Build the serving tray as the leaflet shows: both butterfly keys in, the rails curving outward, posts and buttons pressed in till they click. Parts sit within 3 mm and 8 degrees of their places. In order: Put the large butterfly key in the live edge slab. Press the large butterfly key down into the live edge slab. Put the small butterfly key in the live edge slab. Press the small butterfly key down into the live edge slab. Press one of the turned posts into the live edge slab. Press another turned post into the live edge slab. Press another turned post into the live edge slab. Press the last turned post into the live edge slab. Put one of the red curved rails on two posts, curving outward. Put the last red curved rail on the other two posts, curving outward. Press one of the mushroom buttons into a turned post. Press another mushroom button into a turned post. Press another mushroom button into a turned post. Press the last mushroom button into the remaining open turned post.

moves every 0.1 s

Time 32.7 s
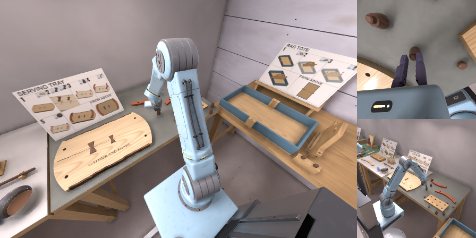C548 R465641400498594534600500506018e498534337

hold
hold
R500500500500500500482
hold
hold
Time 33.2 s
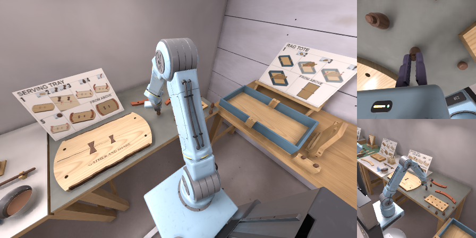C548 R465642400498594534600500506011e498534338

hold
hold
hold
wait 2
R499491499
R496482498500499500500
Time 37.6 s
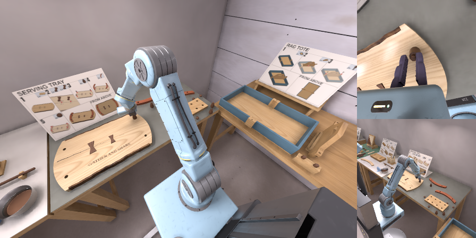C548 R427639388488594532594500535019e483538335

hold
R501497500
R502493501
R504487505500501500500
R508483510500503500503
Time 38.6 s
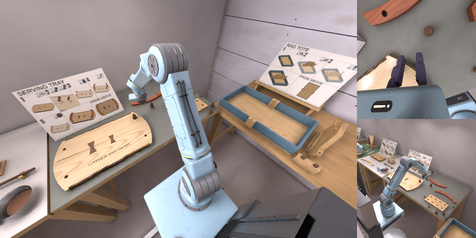C548 R442631407494593536598500518024e492537340

R529503537501509500503
R522506529501507500500
R513507517501504500500
R506504508
hold
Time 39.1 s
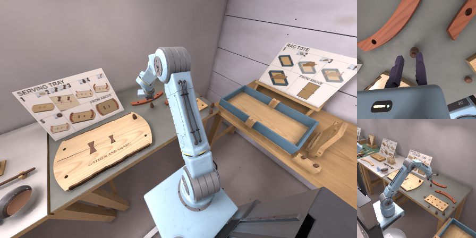C548 R452633420498593537600500507027e494541346

hold
hold
hold
hold
R499507498500500500496
R499513496500500501494
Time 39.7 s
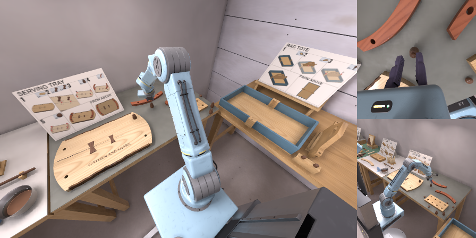C548 R452635419497593537600500507025e494542347

R498516496
R498515497500500500496
R497511499
R497507500
R498503500
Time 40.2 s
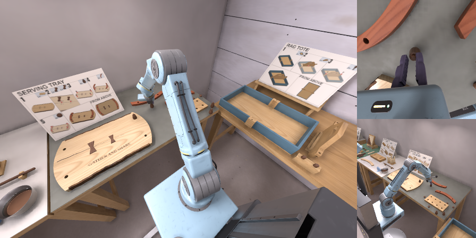C548 R451641419497593537600500507018e491544348

hold
hold
R500500500500500500482
R500500500
hold
hold
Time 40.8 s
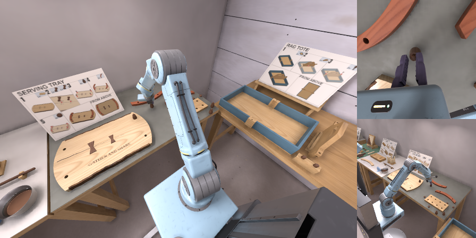C548 R451641419497593537600500507016e491544348

hold
hold
hold
hold
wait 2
R499490499
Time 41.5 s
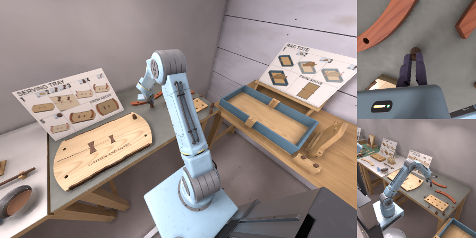C548 R451641418497593537600500507011e491544348

R496479497500499500500
R487471488500497500500
R477470479500495500500
R468476471500493500500
R464486468499491500500
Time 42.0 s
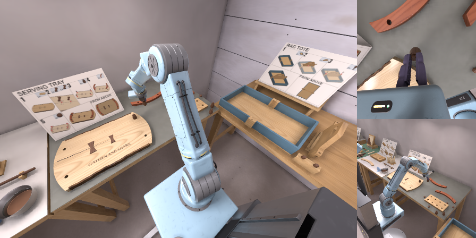C548 R439627408493593537599500517011e491538340

R461492466499490500500
R461495466500490500500
R461498466500491500500
R460500465500491500500
R461500465500490500500
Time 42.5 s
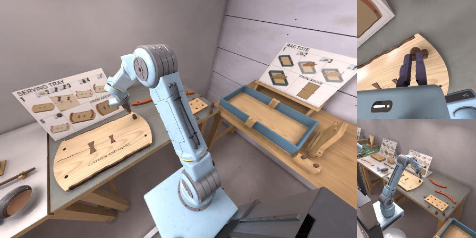C548 R418625389487593535594500534011e484536333

R461500465500490500500
R461500465500491500500e480502488
R461500465500491500500e479503488
R460500464500490500500
R462500466500490500500
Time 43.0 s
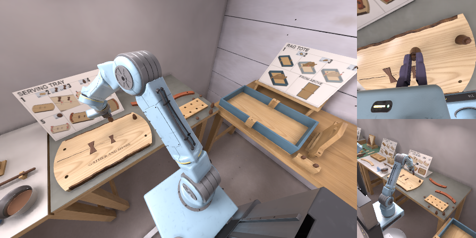C548 R396626370481593532586500551011e473538328

R462500466500491501500
R460500464500491501500
R461501465500492500500
R462500466500492500500
R462500465500491500500
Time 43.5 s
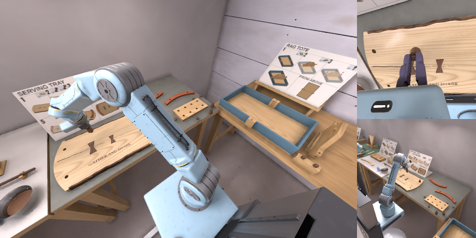C548 R374625350476593529577500564011e461544323

R461501465500492500500
R461502465500493500500
R462504465500493500500
R464507468500493501500
R467511471500494501500
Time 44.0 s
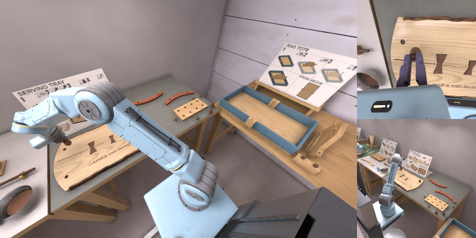C548 R354628331472593525567500574011e447554316

R478513479500496500500
R489514489500498500500
R496508496
hold
R500500500
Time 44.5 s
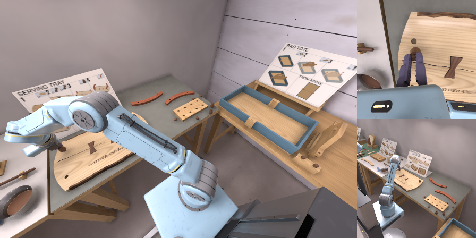C548 R349632327472593524565500576011e441560313

hold
hold
hold
R493501505
R486503510
R487506509
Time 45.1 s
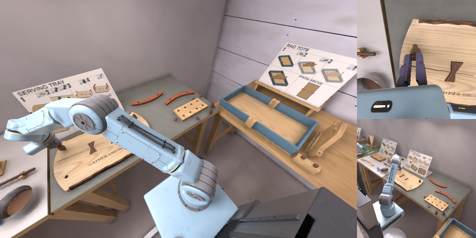C548 R346633329472593524565500576011e439563314

R492506505
R497506502
R499506501
R500508500
R500510500
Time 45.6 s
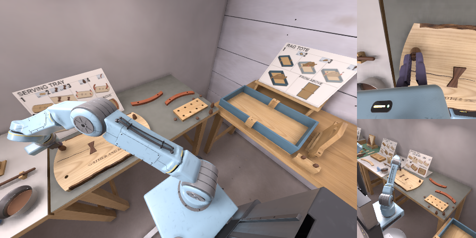C548 R344637331471593524565500576011e436567315

R500515500
R500518500
R500517500
R500514500
hold
hold
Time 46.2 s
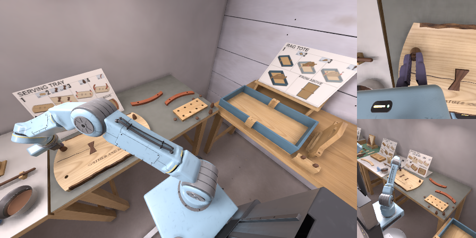C548 R343639331470592525565501576011e436567315

R500507500
R500501500500499498514
R500500500500499499508
R500500500
hold
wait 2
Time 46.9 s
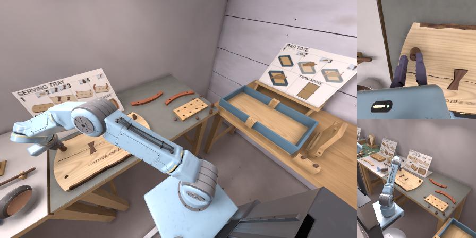C548 R344638331471593524564500576019e436567315

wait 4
R500497500
R502492501
R505485503500501500500
R512481505
R527482509500502500500
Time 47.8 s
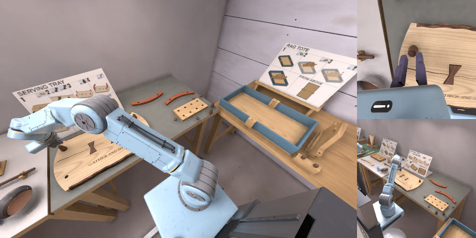C548 R347633332471593525565500576019e439563315

R543486513499504499504
R552491517499505499500
R553495517500505500500
R553498517500506499500
R553499517499506499500
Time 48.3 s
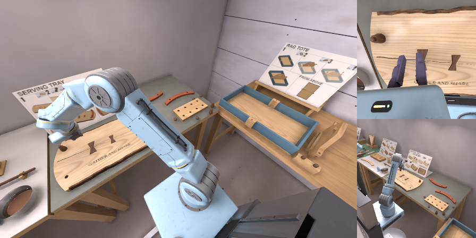C548 R373628340474593527572500570023e458544319

R552500517499507499500
R553500517499507499500
R553500516499507499503
R554500517500508499503
R553499517500509500496
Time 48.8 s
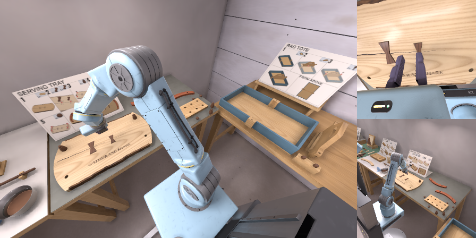C548 R400628348478593528579500561026e476532318

R552500517499509500496
R552500517499510499500
R553500517500510499500
R553500516500511499500
R554500517499512499500
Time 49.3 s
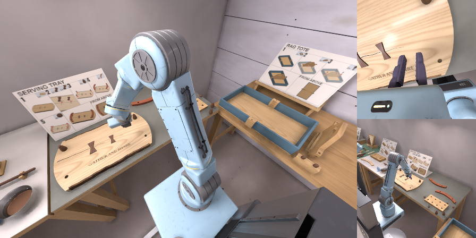C548 R432628359485594532590500544022e491525315

R554500517499512500500
R552499516500512500505
R552499516500513499500
R553500517499514499500
R554500517499515499497
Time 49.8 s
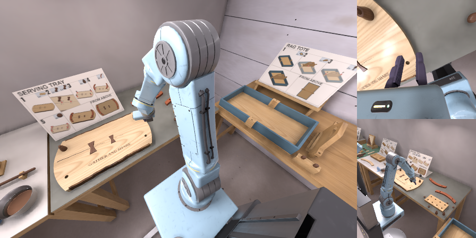C548 R459628367492594533597500523027e504521311

R552500516500515500500
R552500516500515500500
R554500516499516500500
R553500517499516499500
R553500516500516499500
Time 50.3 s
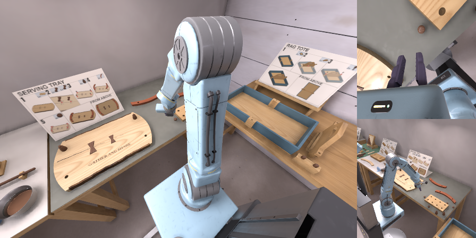C548 R488628376502595533600500493024e512520311

R552500516500515500500
R553499516500515500505
R553500517500515500500
R552500516499515500500
R553500516499514500497
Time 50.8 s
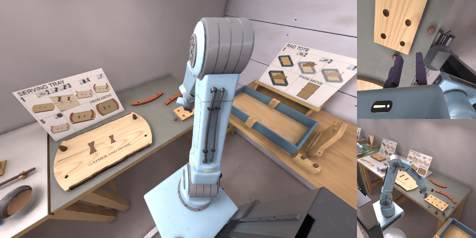C548 R518628385511595530594500465029e519521315

R553500516500513500500
R554501516500513499500
R552502516500513499500
R549504515500511500500
R546507514499509500500e516511519
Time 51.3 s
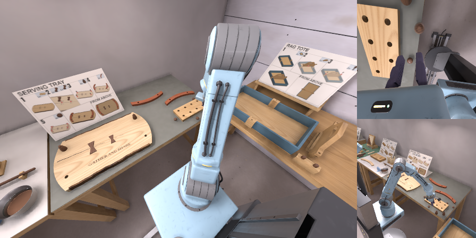C548 R550629395519595525581500441026e529525324

R534510510499507500500e511510518
R519511506500504500504
R509507502
hold
R499499500501500500497
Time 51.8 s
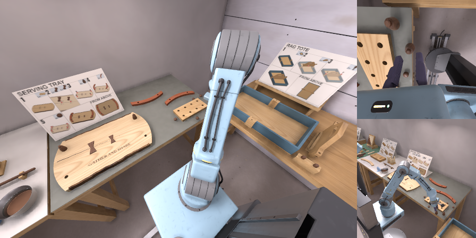C548 R560633398520595523576499435030e533528330

hold
R500500500500500500500
hold
hold
hold
R498506504500500500496
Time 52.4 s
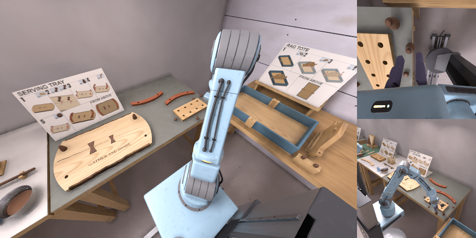C548 R560633398520595523576500435027e533528330

R496513507500500500494
R496516507
R496515505500499500497
R497512504
R497508502
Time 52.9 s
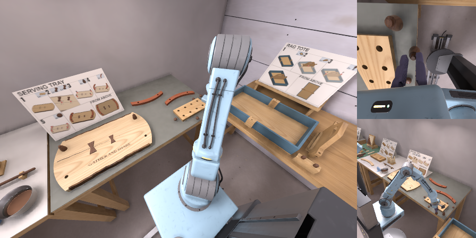C548 R558641401520595523577500436018e532532337

R498504501
hold
hold
R500500500500500500482
hold
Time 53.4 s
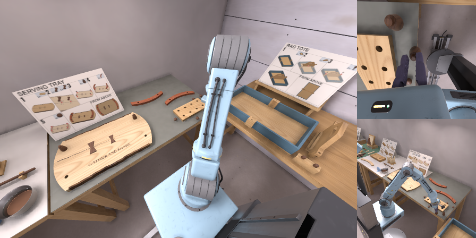C548 R558641401520595524577500436013e532532338

hold
hold
hold
hold
R498489499
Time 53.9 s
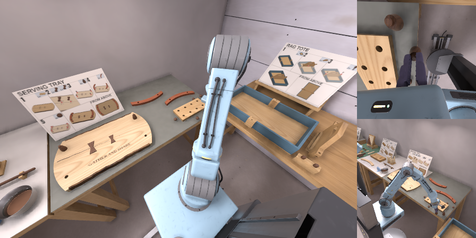C548 R558641401520595523577500436011e532532337

R494479497500499500500
R481474491501497500500
R468476485500494500500
R458481480500491500500
R455489479500490500500
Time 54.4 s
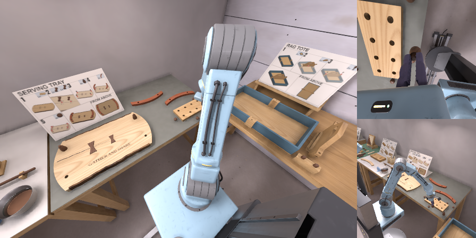C548 R545630395518595526582500443011e526525324

R453495478499490500500
R452498477499489500500
R453500477500488500500
R454500477500487500500
R453500477500486500500
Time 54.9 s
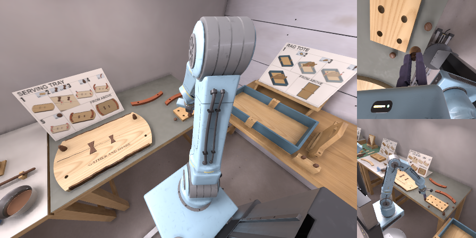C548 R516628381511595529594499466011e518520313

R454500477500486501500
R453500476500486501500
R453501475499485500500
R453501474499484500500
R454500474500483500500
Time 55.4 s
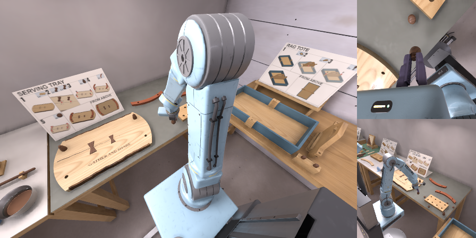C548 R492628369504595531600499490011e513518305

R454500473500482500500
R454501474500483501500
R455502474499483501500
R455502472499483500500
R457504473500484500500
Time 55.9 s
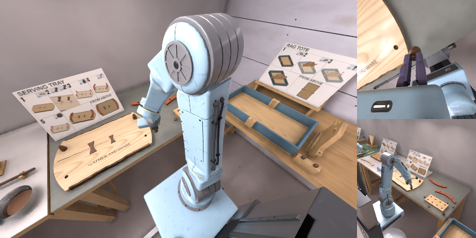C548 R465629352493595530596499526011e508518302

R461506476500485500500
R471508482500489501500
R482509489500494501500
R492506495500497500500
hold
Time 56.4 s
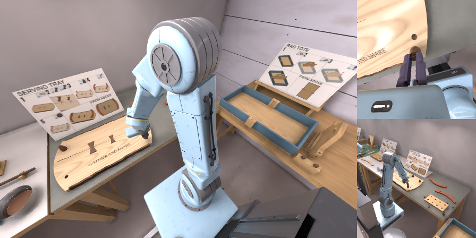C548 R453633345488595529591499540011e502519304

hold
hold
hold
R498501506
R495502513499500501500
R494503516
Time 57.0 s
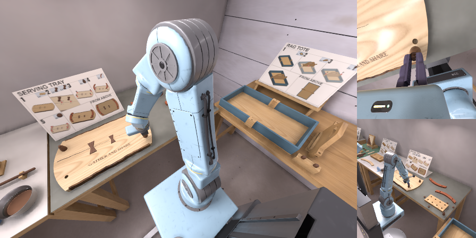C548 R452633348487595528591500540011e501520307

R495504515
R496505510
R498505505
R499505502
R500506501
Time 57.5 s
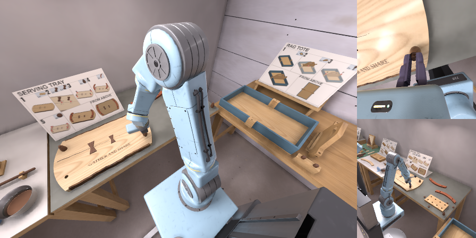C548 R451636353487595528592501540011e498522312

R500508500
R500509500
R500510500
R501511499
R501510499
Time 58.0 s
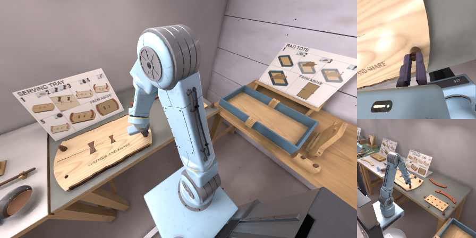C548 R450639353487595528591501540011e495523313

hold
hold
R500503500
R500501500499500499515
R501500500500500499508
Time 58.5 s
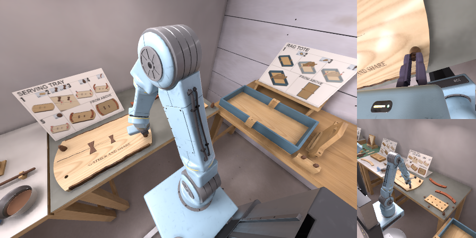C548 R451639353487595528592501540011e495523313

hold
hold
hold
hold
R501497500
R502493501
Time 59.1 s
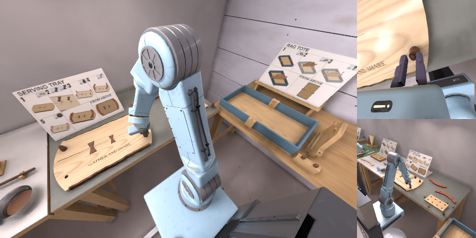C548 R451638353488595528592500540019e495523313

R504486503500501500500
R509482506500503500500
R523483513500508500500
R536487521500512500504
R543492524500515500500
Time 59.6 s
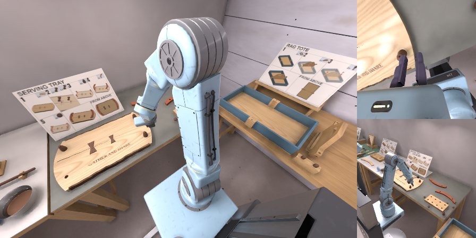C548 R463630360491595530596500527022e505520308

R545495525500516500500
R546498526501516500500
R546499526501516500500
R546500525501517500500
R546500525501516499500
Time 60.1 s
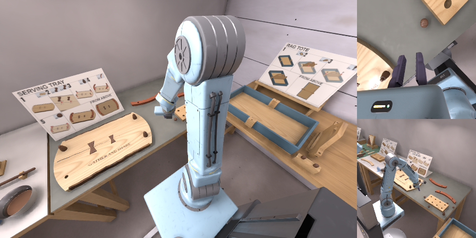C548 R489629374501595532600500496023e511519309

R545500525500515499500
R545500526500515500500
R546500526501515500500
R545500525501513499504
R546500525501513499500
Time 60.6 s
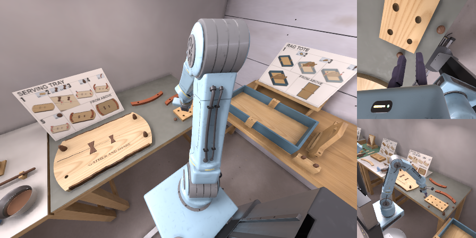C548 R515629388510594531595500469025e517521317

R545500525501512499500
R545500525501512499500
R545501525501511500500
R546501526501510500500
R546500526501510499500
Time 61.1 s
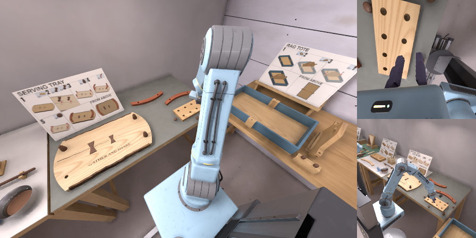C548 R537630401517594530587500451027e526526327

R544501525500510499500e513511520
R545502525500509499500e514513521
R543504524501508500500
R538506521501506500500
R528508515501504499500
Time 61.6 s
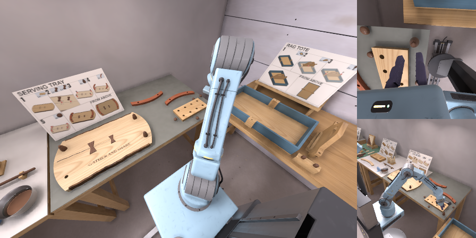C548 R563632415522594527577500437027e535533338

R516510509501503499500
R506506504
R502502501
hold
hold
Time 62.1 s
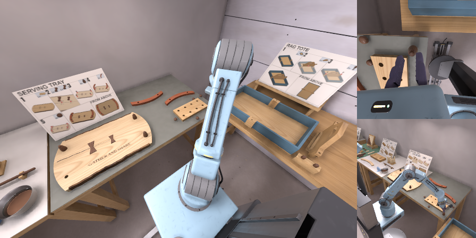C548 R566634416523593527576500435027e537536341

R498506501500500500496
R497511502500500500494
R497514503
R497513502500500500497
R497510502
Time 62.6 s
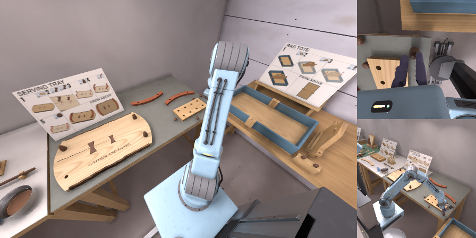C548 R564640418523593527576500435018e536538345

R497507502
hold
hold
R500500500500500500482
R500500500
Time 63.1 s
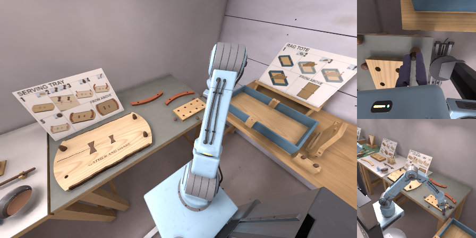C548 R564641418523593527576500435012e536539346

hold
hold
hold
hold
R499489499
R495478497500499500500
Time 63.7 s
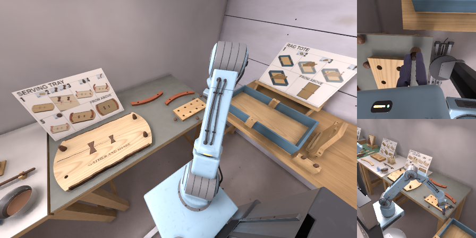C548 R563638418523593527576500435010e536538345

R484471489500497501500
R471470482500495500500
R462477475500494500500
R457486472499493500500
R456493471499492500500
